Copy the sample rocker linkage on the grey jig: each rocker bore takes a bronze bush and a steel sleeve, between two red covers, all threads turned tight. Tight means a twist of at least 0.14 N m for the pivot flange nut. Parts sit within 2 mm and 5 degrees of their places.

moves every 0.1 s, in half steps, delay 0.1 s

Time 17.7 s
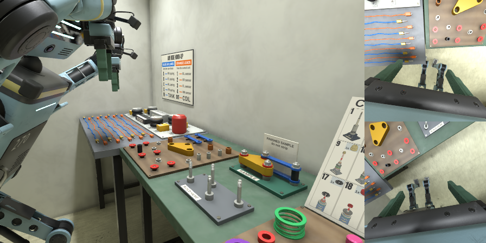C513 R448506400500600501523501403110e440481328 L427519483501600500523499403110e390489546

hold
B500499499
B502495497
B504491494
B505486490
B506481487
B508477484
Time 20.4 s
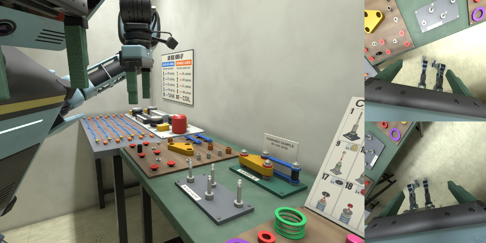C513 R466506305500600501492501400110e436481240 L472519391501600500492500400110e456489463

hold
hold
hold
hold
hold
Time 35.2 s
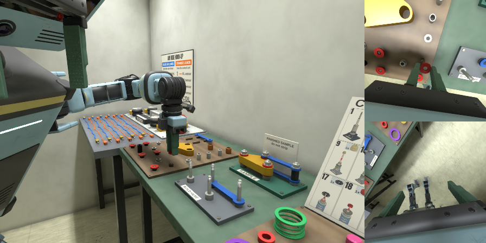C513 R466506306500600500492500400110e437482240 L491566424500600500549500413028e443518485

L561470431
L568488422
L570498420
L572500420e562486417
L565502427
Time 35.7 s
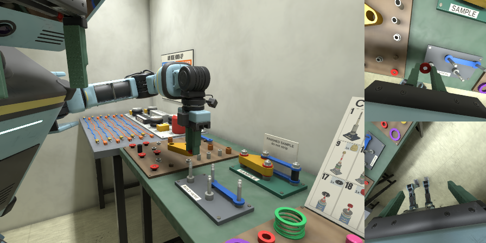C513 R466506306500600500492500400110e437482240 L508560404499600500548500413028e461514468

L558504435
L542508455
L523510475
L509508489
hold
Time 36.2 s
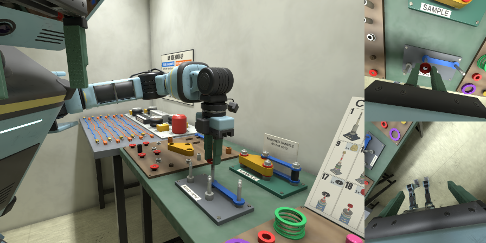C513 R466506306500600500492500400110e437481240 L520562391500600500548500413028e471513451

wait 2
L502500502
L502502502
L500508500
L500516500
L500522500
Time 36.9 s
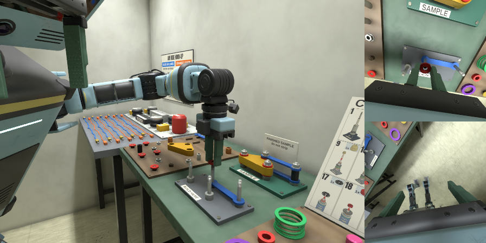C513 R466506306500600500492501400110e436481240 L520562391500600500548500413028e471514451

L500528500
L500536500
L500536500
L500534500
L500530500
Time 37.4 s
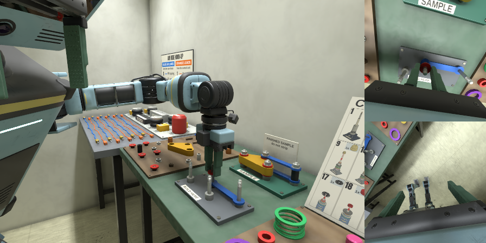C513 R466506306500600501492501400110e436481240 L520570391500600500548500413028e471518451

L500522500
L500512500
L500504500
hold
L500500500
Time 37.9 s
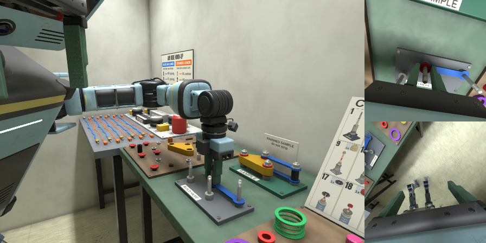C513 R466506306500600501492501400110e436481240 L520575391500600500548500413028e472520451

hold
L500500500500500500510
L500500500500500500509
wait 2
L500498500
L500488500
L500472500e498482502
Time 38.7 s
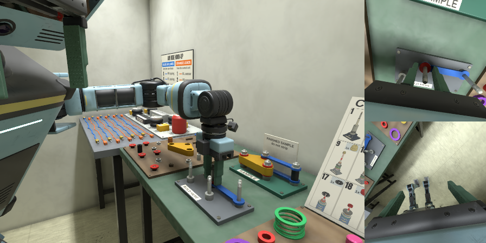C513 R466506306500600500492501400110e436481240 L520575391500600500548500413037e472520451

L500452500e498472500
L498438500500500500504e498468498
L494442503
L483458510
L460476527
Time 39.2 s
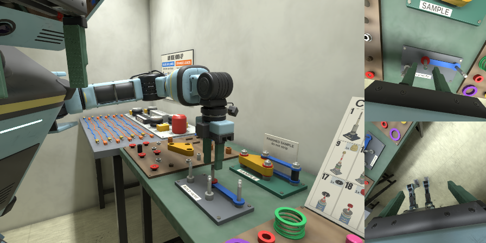C513 R466506306501600501492501400110e436481240 L519563391500600499548499412041e471514451

L437486541
L422494549
L413498554e448500576
L409500555e441498573
L409502555e437504571
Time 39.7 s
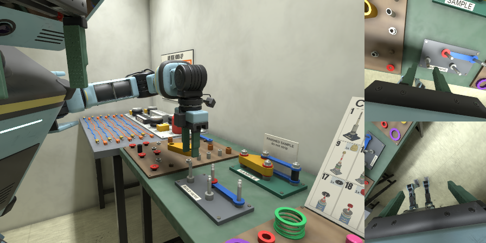C513 R466506306500600501492501400110e436481240 L502559402501600500548499413041e461513467

L411508556e433510568
L413516554e432514560
L428530544e439518551
L446542532e451520536
L472540519
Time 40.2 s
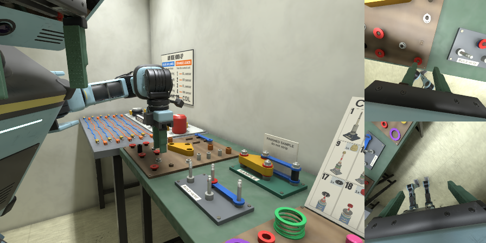C513 R466506306500600501492501400110e436482240 L479563417501600500548499413041e443516485

L489530507
L496516502
hold
hold
L502510500
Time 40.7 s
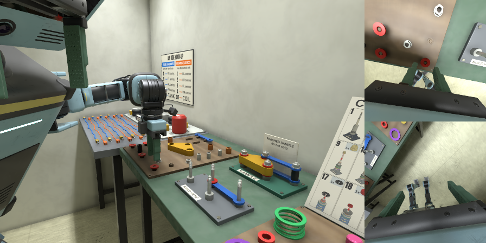C513 R466506306500600501492501400110e436481240 L475569419500600500548500413041e440518487

L502520500
L500526500
L500528500
L500524500
L500520500
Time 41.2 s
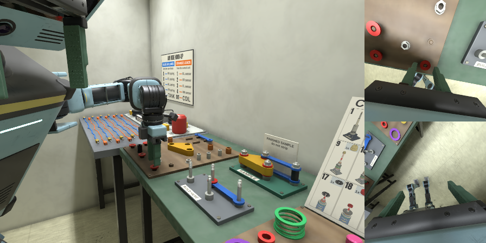C513 R466506306500600500492501400110e436481240 L475574419500600500549500413041e440520488

L500514500
L500508500
hold
hold
L500500500500500500460
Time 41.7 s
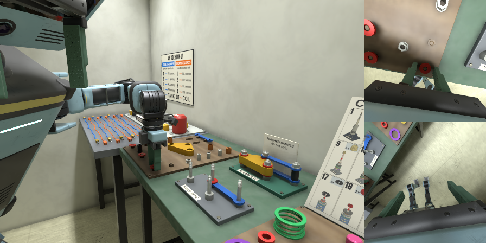C513 R466506306500600500492501400110e436481240 L475578419500600500549500413041e440522488

hold
hold
hold
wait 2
L500488500
L500470498
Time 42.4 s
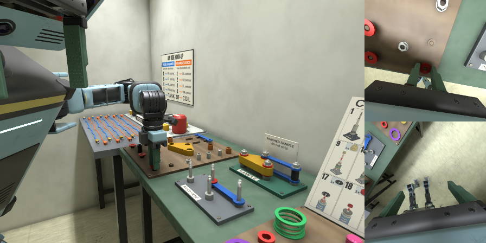C513 R466506306500600500492501400110e436481240 L475578419500600500549500413027e440522488

L509446495
L520430486
Re500500500 L540436471e540468471
L562452457e556468454
L579472447
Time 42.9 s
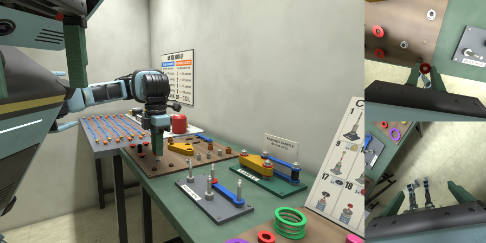C513 R466506306501600500492500400110e436481240 L480564416500600500549499413027e444516484

L584490440
L584500442
L575506449
L553514464
L528518481
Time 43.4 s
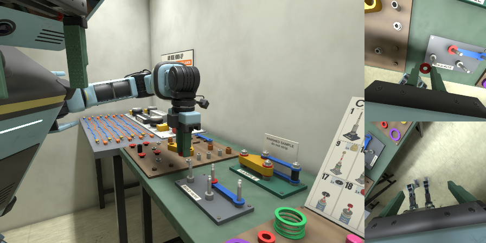C513 R466506306500600500492500400110e436481240 L501560401499600500549500413027e462514466

L511512493
hold
hold
L500502500
L500506500
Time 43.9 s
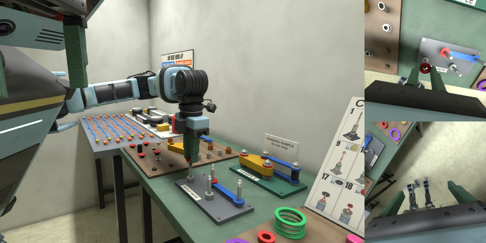C513 R466506306501600500492501400110e436481240 L505563398500600500548500413027e464515463

L500510500e498498504
L498516500e498500504
L498526500e497510506
L500540500e500518504
L500546500e500520504
